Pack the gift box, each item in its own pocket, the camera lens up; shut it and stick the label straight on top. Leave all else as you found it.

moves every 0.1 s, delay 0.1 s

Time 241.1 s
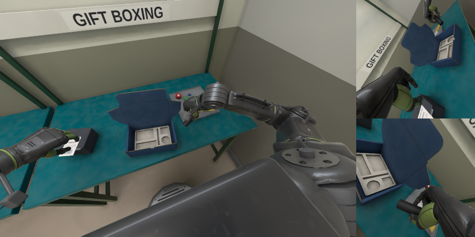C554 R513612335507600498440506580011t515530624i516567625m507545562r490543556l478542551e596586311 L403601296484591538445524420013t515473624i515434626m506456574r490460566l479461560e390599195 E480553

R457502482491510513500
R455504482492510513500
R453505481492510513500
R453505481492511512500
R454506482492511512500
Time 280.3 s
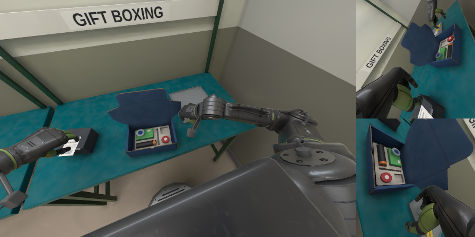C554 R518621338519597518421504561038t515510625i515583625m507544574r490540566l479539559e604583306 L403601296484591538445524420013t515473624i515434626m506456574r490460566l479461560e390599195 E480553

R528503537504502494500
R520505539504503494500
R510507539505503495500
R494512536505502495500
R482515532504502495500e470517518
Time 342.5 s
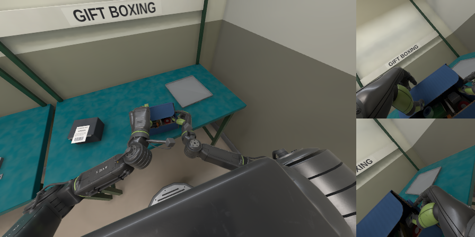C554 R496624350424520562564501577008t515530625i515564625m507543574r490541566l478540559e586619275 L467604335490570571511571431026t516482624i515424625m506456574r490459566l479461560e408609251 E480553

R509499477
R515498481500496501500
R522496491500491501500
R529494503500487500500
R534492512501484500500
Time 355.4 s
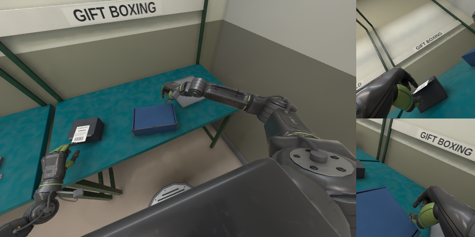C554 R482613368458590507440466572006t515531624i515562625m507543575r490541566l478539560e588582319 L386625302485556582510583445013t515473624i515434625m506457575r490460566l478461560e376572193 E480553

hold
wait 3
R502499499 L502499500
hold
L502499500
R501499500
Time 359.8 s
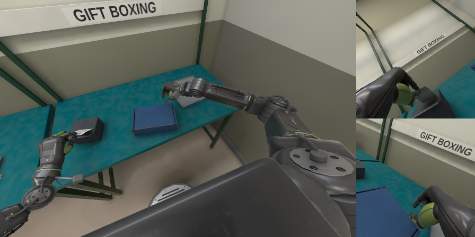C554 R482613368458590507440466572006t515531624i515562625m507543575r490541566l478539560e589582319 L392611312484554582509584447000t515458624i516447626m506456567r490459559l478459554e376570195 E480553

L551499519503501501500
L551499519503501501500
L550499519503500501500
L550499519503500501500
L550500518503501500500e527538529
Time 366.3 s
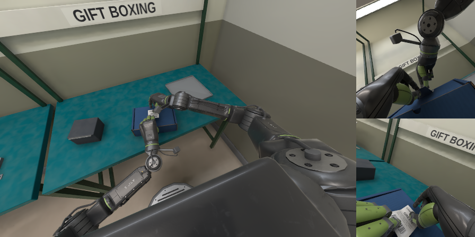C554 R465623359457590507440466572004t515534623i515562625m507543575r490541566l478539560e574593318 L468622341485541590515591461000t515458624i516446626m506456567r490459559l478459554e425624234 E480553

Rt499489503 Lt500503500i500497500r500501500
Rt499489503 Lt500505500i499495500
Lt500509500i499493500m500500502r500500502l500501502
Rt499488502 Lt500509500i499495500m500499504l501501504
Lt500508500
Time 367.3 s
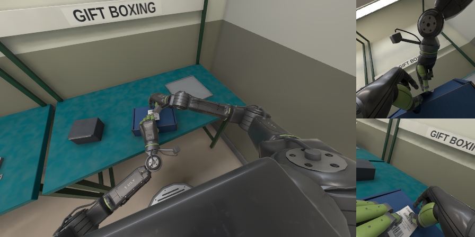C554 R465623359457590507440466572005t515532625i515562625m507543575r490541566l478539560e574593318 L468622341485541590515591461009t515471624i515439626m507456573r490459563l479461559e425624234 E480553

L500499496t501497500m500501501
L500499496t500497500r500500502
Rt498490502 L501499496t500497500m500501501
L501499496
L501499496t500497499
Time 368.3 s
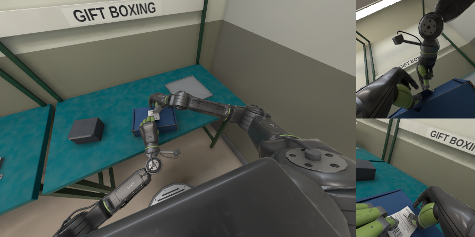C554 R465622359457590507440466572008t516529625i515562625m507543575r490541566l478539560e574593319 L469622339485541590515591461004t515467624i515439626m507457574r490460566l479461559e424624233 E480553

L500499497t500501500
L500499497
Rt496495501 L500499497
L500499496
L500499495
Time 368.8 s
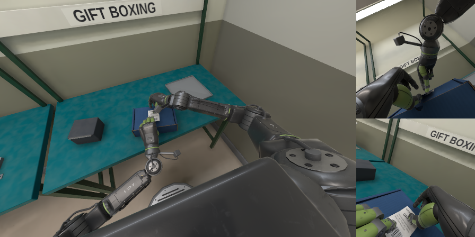C554 R465623359457590507440466572008t515530625i515562625m507543575r490541566l478539560e574593319 L469622338485541590515591461005t515468624i515439626m507457574r490460566l479461559e424624232 E480553

Rt496495501 L501500495
hold
Rt497496501 L500499499
hold
hold
hold
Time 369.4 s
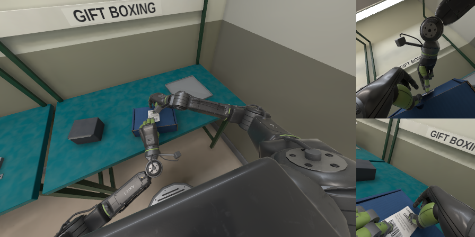C554 R465622359457590507440466572007t515530625i515562625m507543575r490541566l478539560e574593319 L469622336485541590515591461005t515468624i515439626m507457574r490460566l479461559e424624231 E480553

hold
Rt497496500
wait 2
R501504498t496497500 L495496496498501500500
R501503496 L489491491495502500500
R501502493 L481486486493503500500e474493488
R502501491 L477483483491504500500t500506500i499494499e467488487
R503501489t499494501 L474482486490505501500t500516500i499484499
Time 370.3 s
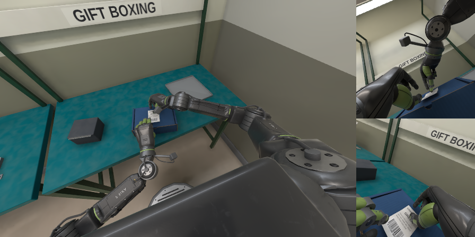C554 R465623357457590507440466572005t513533624i515562625m507543575r490541566l478539560e575594318 L465619333487547587514588455005t515468624i515439626m507457574r490460566l479461559e418623227 E480553

R503501487 L472483492490505501500i500485500
R502501487t501494501 L469485499490505501500
R502502488t502494502 L466486505490505501500
R502502488 L465487508490505501500i500499500e461467506
R502502487t503494502 L465488508490505501500e462463505
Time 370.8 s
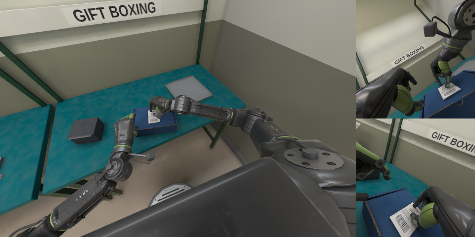C554 R466623352457590507440466572005t512532624i515562625m507543575r490541566l478539560e577595316 L449611330494563578508578438028t515483624i515424625m507457574r490460566l479461559e399611224 E480553

R503502487 L465487508490505501500e465461503
R503502487 L467487507491504500500e470461501
R503502487 L473490505492503500500e478468500
R503502487 L482493504494502500500
R502502490 L491496502
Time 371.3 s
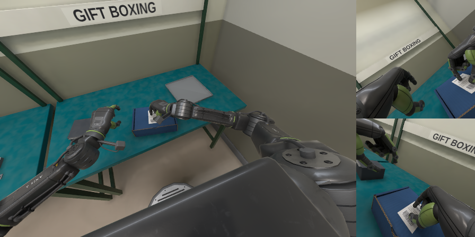C554 R468623346457590507440466572006t515531625i515562625m507543575r490541566l478539560e579597314 L431605333499575566502566425029t515484624i515423625m507457574r490460566l479461559e382592225 E480553

R502501493t500494501
R501498495
R502493497t500488501i500507500
R503486499t500479499i500515500
R507481501t500488499
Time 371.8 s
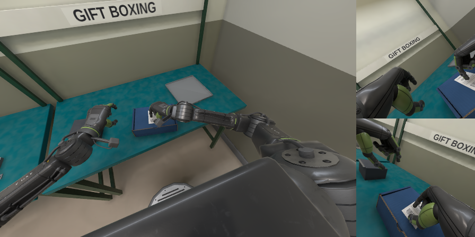C554 R468622343458590507440466573012t515526625i515563625m507543575r490541566l478539560e580597313 L429604334500577564501564423029t515484624i515423625m507457574r490460566l479461559e380589225 E480553

R520480503t500496499
R534482504t500503500e533477498
R541483505e540472494
R543482506
R543482506
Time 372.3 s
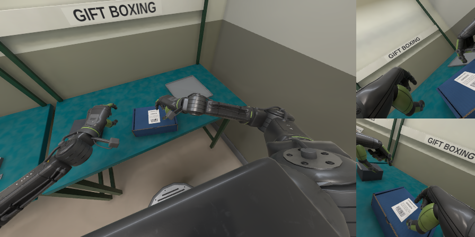C554 R483612345458590507440466573029t516516625i515577625m507543575r490541566l478539560e596585311 L429604334500577564501564423029t515484624i515423625m507457574r490460566l479461559e380589225 E480553

R543483506
R543483506
R541483505
R533486504
R522490502
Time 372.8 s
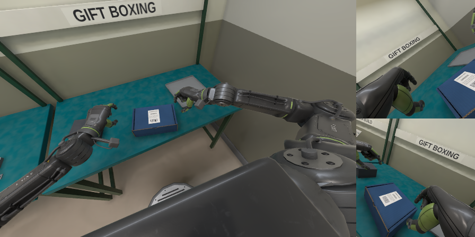C554 R504604348458590507440466573028t516516625i515577625m507543575r490541566l478539560e612570303 L429604334500577564501564423029t515484624i515423625m507457574r490460566l479461559e380589225 E480553

R511495501
hold
hold
hold
hold
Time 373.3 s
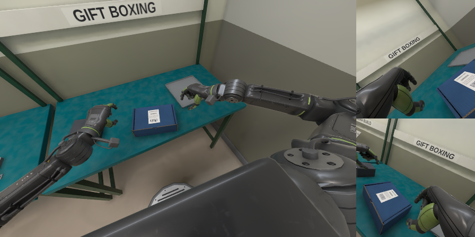C554 R510602349458590507440467572028t516516625i515577625m507543575r490541566l478539560e616564300 L429604334500577564501564423029t515484624i515423625m507457574r490460566l479461559e380589225 E480553

hold
L500499498
L501499498
hold
hold
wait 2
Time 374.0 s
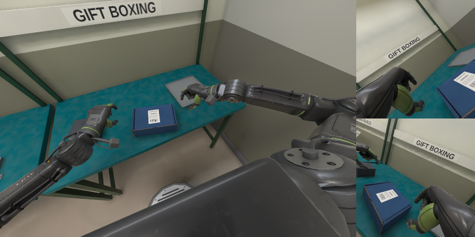C554 R510602349458590507440467572028t516516625i515577625m507543575r490541566l478539560e616564300 L429604334500577564501564423029t515484624i515423625m507457574r490460566l479461559e380589225 E480553

hold
hold
hold
hold
hold
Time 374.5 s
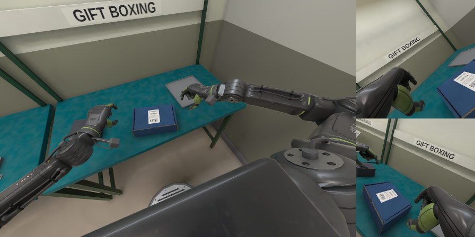C554 R510602349458590507440467572028t516516625i515577625m507543575r490541566l478539560e616564300 L429604334500577564501564423029t515484624i515423625m507457574r490460566l479461559e380589225 E480553

done
